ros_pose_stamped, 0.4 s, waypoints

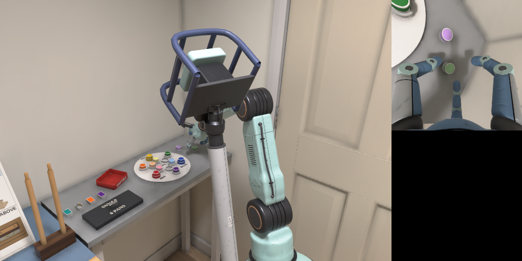R 587 -50 64, 64 -2 -77, 35 -88 32, 65, tips 0 -41 147, 35 20 146, -36 21 147. Base. Camera -656 670 787, 78 -46 -42, -51 -86 0
pose: {position: {x: 0.5869, y: -0.0500, z: 0.0640}, orientation: {x: 0.912, y: 0.226, z: 0.328, w: 0.094}}
gripper: {position: 0.0654}
thumb: {thumb_x: 0.0000, thumb_y: -0.0408, thumb_z: 0.1467}
index: {index_x: 0.0347, index_y: 0.0201, index_z: 0.1461}
middle: {middle_x: -0.0355, middle_y: 0.0206, middle_z: 0.1466}
base: {forward: 0.0000, left: 0.0000, turn_left: 0.000}

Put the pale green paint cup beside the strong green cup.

pose: {position: {x: 0.5911, y: -0.0582, z: 0.0507}, orientation: {x: 0.918, y: 0.202, z: 0.326, w: 0.103}}
gripper: {position: 0.0657}
thumb: {thumb_x: 0.0000, thumb_y: -0.0413, thumb_z: 0.1467}
index: {index_x: 0.0346, index_y: 0.0201, index_z: 0.1460}
middle: {middle_x: -0.0357, middle_y: 0.0206, middle_z: 0.1466}
base: {forward: -0.0003, left: -0.0001, turn_left: 0.000}
